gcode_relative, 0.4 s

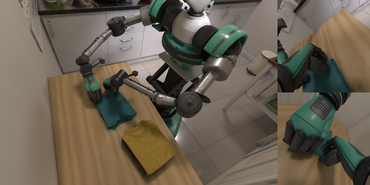R 536 -92 806, 0 14 -99, 3 99 14, 23, tips 15 28 124, 21 66 125, 4 66 125, -13 67 122, -28 69 109. L 432 -92 806, 1 4 -100, 1 100 4, 23, tips 15 -28 124, 21 -66 125, 4 -66 125, -13 -67 122, -27 -69 109. Base. Camera 687 429 1485, -43 -49 -76, -83 55 11

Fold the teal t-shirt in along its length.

T1 G91 G1 X-0.1 Y-1.0 Z-0.3
T2 G91 G1 X0.1 Y5.3 Z0.2
